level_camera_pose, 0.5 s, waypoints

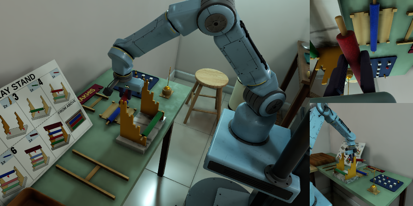R -75 560 774, -1 99 15, -96 -5 27, 22. Base. Camera 711, 6 61 79, 100 -9 0
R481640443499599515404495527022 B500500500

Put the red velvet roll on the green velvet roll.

R496622431500599516404495527000
